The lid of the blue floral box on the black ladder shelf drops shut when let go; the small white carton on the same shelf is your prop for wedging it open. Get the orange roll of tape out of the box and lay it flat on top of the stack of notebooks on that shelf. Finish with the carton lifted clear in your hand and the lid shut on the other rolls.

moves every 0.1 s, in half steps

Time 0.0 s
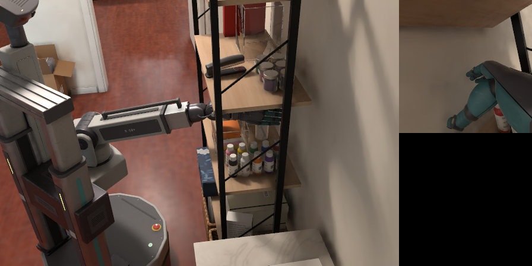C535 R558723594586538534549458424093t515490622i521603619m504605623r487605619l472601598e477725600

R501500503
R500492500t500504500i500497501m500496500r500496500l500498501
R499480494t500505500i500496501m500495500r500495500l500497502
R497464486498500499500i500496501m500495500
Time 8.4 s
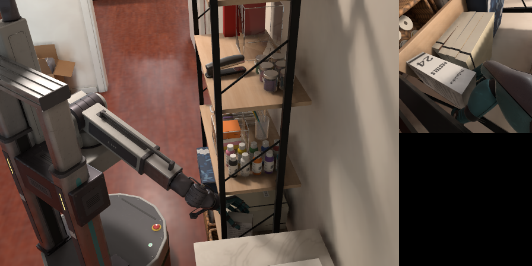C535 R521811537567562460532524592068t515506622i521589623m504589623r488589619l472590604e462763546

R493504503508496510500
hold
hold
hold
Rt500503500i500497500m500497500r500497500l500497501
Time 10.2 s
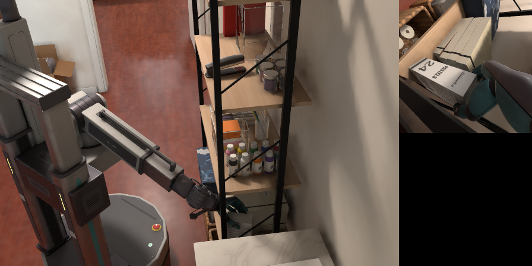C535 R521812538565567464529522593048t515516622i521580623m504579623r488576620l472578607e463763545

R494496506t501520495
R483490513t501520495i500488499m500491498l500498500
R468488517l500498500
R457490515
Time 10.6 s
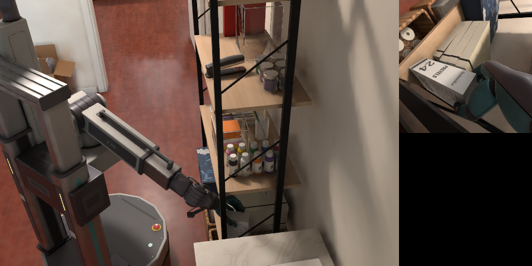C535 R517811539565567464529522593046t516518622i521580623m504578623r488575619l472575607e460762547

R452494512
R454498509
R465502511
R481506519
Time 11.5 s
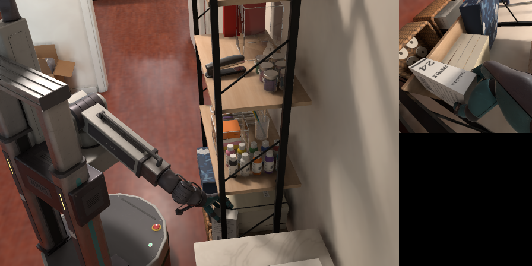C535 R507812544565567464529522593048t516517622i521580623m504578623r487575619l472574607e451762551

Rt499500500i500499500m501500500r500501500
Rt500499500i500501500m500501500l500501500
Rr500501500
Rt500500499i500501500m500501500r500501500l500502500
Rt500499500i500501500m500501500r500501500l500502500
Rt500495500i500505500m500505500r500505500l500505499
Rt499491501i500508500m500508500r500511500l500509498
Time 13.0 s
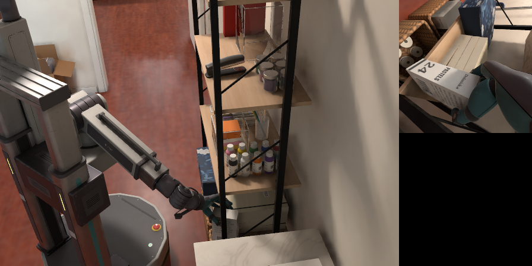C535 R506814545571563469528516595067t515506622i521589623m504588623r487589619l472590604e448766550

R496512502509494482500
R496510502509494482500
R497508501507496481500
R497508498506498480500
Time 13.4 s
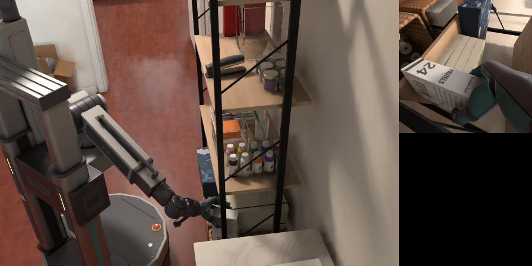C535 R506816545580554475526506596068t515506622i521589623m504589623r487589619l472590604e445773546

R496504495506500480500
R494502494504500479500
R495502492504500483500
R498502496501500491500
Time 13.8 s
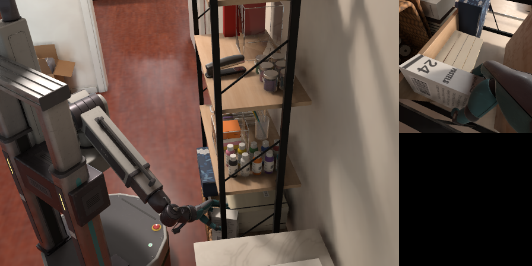C535 R505816543587544477526500597068t515506622i521589623m504589623r487589619l472590604e441779544

hold
Ri499500500
hold
Rt500502500m500497500r500496500l500497501
Rt500504500m500495500r500495500l500496501
Rm500495500r500495500l500496501
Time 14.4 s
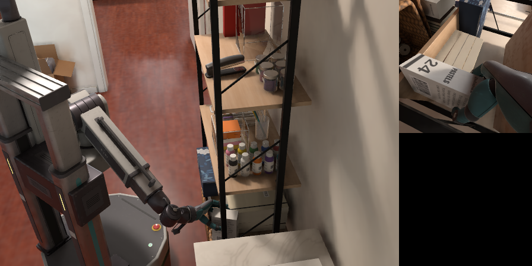C535 R505816543587543476526500596063t516509622i520589623m504585623r487585619l472586605e440780544

Rt500503500m500495500r500495500
Rt499503500m500495500r500495500l500501500
Rm500495500r500495500l500501500
Rt500503500m500495500r500495500l500499500
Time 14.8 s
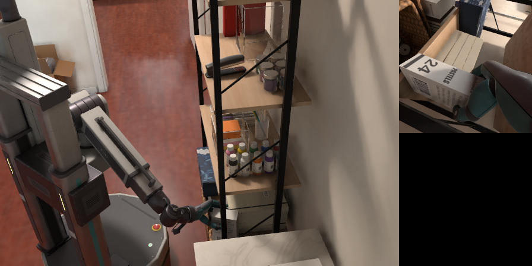C535 R505816543587543476526500596057t515512622i520589623m504580623r487579619l472586605e440780544

Rt500503500m500495500r500495500l500497501
Rt500503500m500495500r500495500
Rt500503500m500495500r500495500l500499500
Rt500504500i500497501m500498500r500501500l500497501
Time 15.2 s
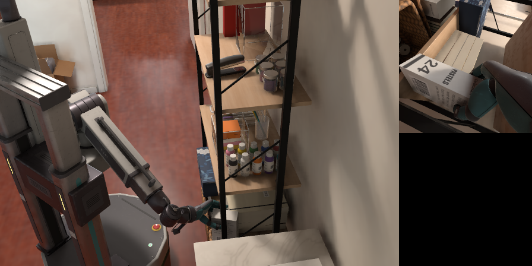C535 R505816543587543476526500597054t515513622i520589623m504576623r487575620l472584606e440780544

Rt501517497i500490501m500496499r500503500l500495501
Rt502529492i500484500m500492497
Rt503530491i500485500m500489497r501496499
R493494503t503529491m500485496r501492499
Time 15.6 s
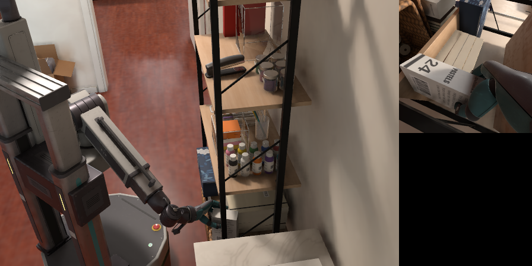C535 R505816543587543476526500597044t515519621i521579624m504578623r488578619l472579607e440780544

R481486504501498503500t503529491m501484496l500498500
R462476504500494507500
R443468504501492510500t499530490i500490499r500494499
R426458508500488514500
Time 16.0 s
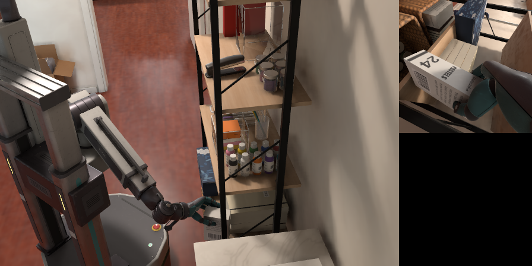C535 R495811544585548480522501598044t518519622i521579623m504576623r488574619l472577607e435774544

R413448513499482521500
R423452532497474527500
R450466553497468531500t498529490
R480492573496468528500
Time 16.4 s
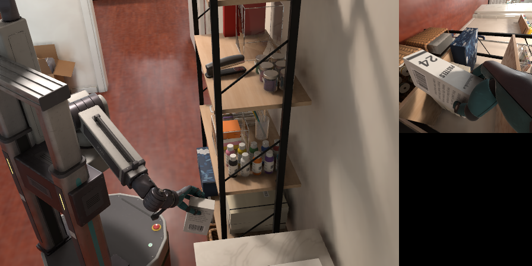C535 R481803553577564495502506600044t518519622i521579623m505576623r488574619l472577607e429760545

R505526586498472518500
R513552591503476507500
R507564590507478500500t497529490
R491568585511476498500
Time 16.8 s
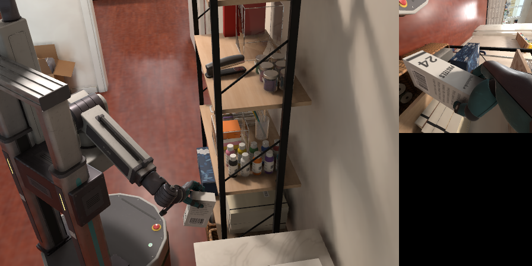C535 R483815572574567509484504599044t517519622i521579623m504576623r487575619l472577607e435766555

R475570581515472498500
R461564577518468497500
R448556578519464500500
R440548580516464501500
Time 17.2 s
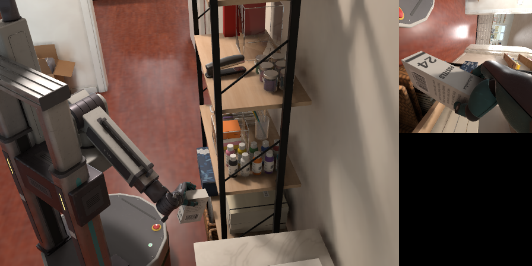C535 R473828589570563534462493592044t516519622i521579623m504576623r487575619l472577607e436781560

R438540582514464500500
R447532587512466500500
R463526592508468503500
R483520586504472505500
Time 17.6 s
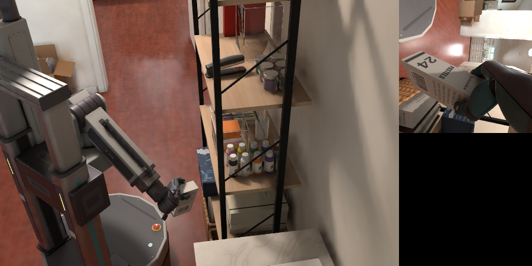C535 R464835608559561553442487580044t516519622i521579623m504576623r487575619l472577607e435790570

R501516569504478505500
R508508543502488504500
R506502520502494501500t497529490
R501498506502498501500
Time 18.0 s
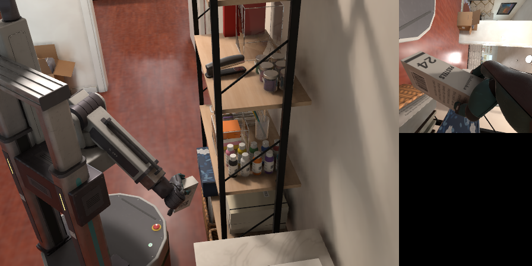C535 R464837616554561558436485575044t515519622i521578623m504576623r487575619l472577607e440792577

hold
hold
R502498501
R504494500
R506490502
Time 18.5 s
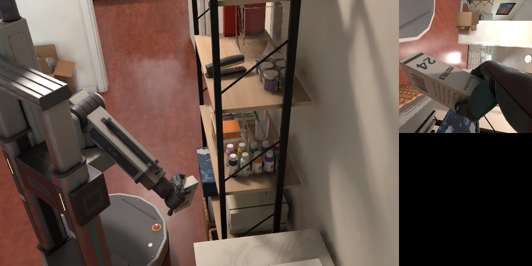C535 R465836616554561558436484575044t514518621i521578623m504576623r487575619l472577607e441792577

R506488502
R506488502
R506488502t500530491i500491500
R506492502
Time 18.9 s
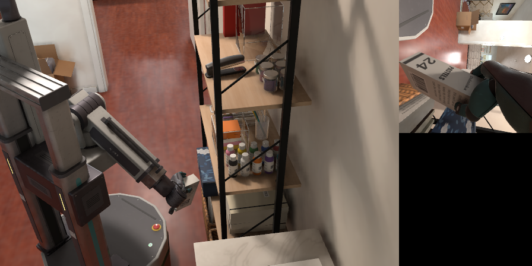C535 R466834616554561558436485575044t514518622i521578623m504576623r487575619l472577607e441790577

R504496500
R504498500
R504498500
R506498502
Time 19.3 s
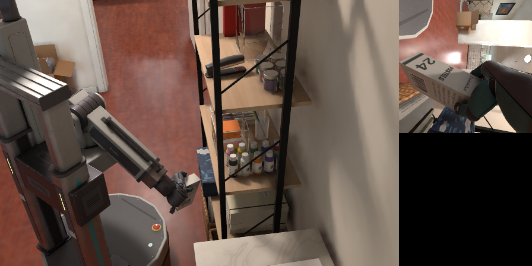C535 R467834616554561558436484575044t514518622i521578624m505576623r487575619l472577607e442790577

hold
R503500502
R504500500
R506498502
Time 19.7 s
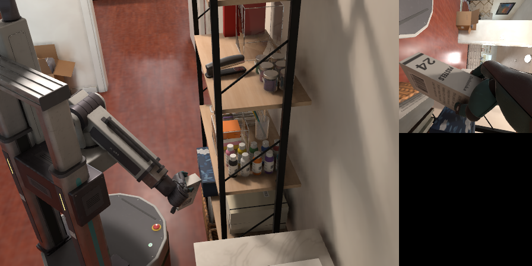C535 R468834617554561558436484575044t514518622i521578624m505576623r487575619l472577607e443790577

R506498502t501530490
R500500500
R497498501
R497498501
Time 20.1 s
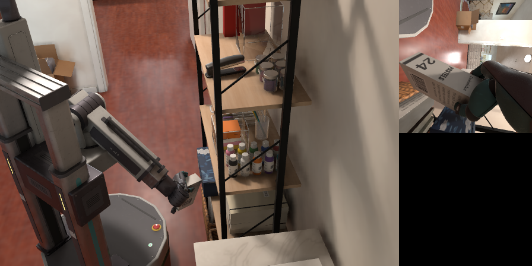C535 R468834617554561558436484575044t515518622i521578624m505576623r487575619l472577607e443790577

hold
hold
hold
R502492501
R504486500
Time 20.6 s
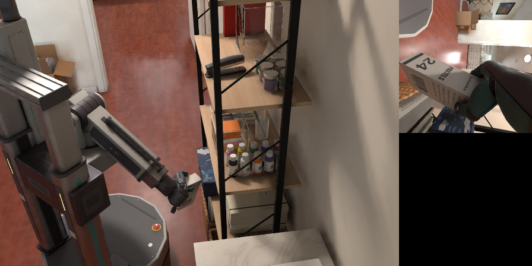C535 R468833617554561558436484575044t515518622i521578624m505576623r487575619l472577607e443790577

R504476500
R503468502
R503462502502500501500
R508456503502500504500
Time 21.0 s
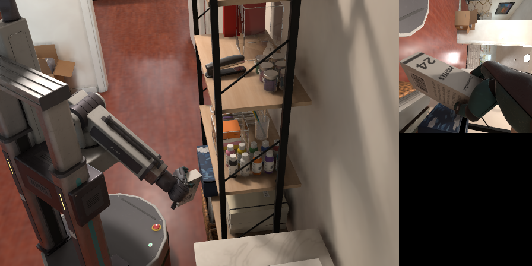C535 R469826617553561559436484575044t515518622i521578624m505576623r487575619l472577607e444785577

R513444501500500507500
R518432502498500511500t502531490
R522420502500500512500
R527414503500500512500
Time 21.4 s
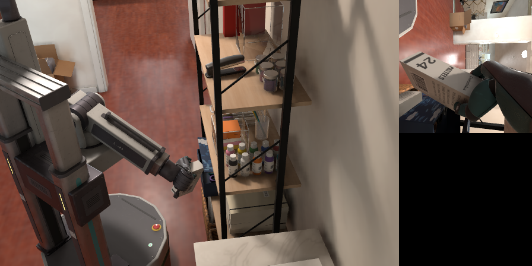C535 R473811617548566558437479575044t516518622i521578624m505576623r488575619l472577607e448772578

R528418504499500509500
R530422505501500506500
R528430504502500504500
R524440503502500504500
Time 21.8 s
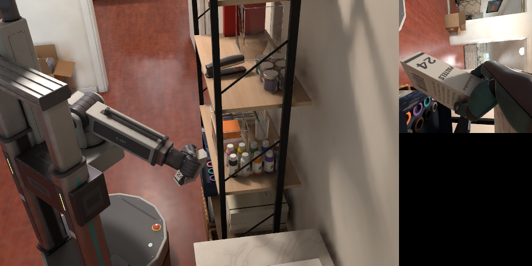C535 R478795617544569558438477575044t516518622i521578624m505576623r488575619l472577607e454759579

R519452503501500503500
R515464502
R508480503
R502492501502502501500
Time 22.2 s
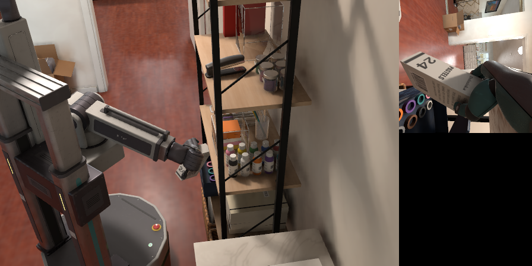C535 R481789618544569558438476575044t516518622i521578624m505576623r488575619l472577607e457753579

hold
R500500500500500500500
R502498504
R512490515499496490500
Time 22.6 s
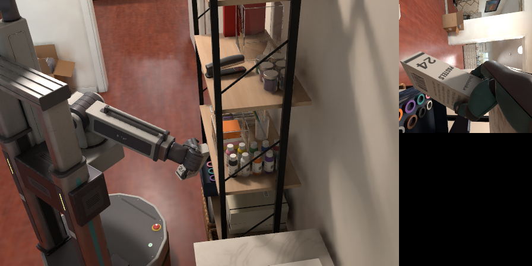C535 R481789618544569558438476575044t516518622i521578624m505576623r488575619l472577607e457753579

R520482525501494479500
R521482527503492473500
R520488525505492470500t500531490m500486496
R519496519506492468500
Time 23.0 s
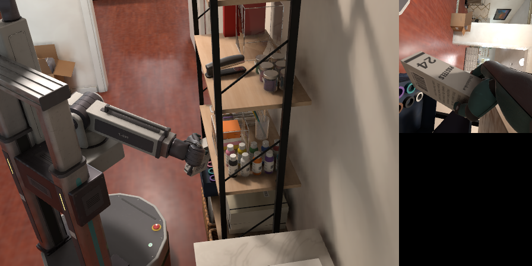C535 R486786624553557562430488571044t516518622i521578624m504576623r488575619l472577607e458751582

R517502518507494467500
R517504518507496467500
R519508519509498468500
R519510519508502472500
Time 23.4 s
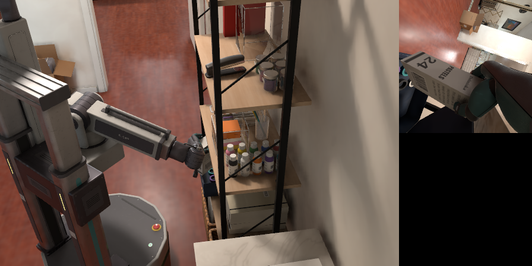C535 R490787627563540566427501569044t516518622i521578624m504576623r488575619l472577607e458755584

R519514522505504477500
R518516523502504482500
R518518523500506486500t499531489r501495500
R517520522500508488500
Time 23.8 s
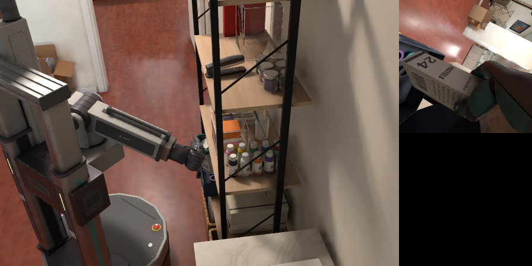C535 R495790632570530564431510571044t516518622i521578624m504576623r488575619l472577607e457760588

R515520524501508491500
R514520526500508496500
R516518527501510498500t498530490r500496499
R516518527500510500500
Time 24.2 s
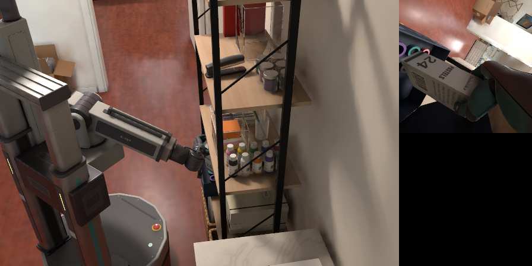C535 R498794637576527560436511576044t516518622i521578624m504576623r488575620l472577607e457765593

R513518527499510502500
R512520529500508504500r501494499
R514520530500510504500
R516520534500512504500
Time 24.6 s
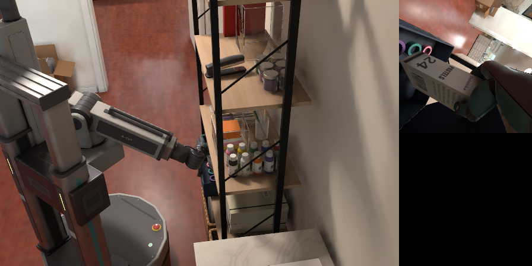C535 R502799643579530554442510581044t516518622i521578624m504576623r488575619l472577607e457768598

R516522539498512506500
R518524542497514508500
R520524546496516510500
R518522550494520513500
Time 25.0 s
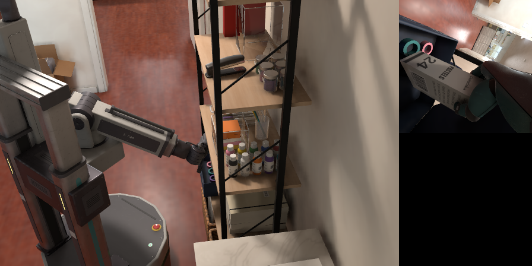C535 R506804652582536544450508586044t516518622i521578624m504576623r488575619l472577607e457770607

R515518550491520513500
R510514540494516510500
R507512526494510506500
R501510513496506502500
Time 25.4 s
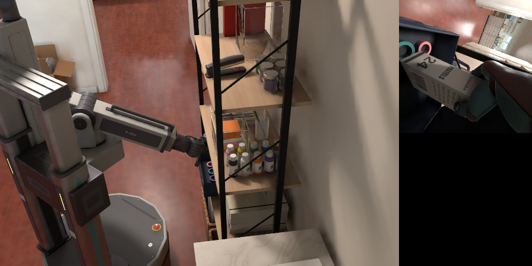C535 R508808659584543533459509591044t516518622i521578624m504576623r488575619l472577607e457770617

R500508504
R500506500
hold
R502502501
hold
R500500500500500500500
hold
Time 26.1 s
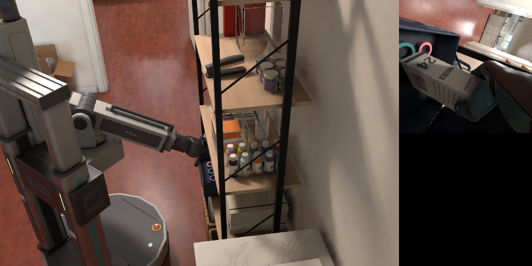C535 R508809659584543533460509591044t515518622i521578624m504576623r488575619l472577607e456771618

hold
R502500501
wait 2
R500500500
hold
Rt500529491m500486496r500495499l501498501
Rt500514497i500496500m500493499r500498500l500500501
Rt500499500i500501500m501500500r501500500
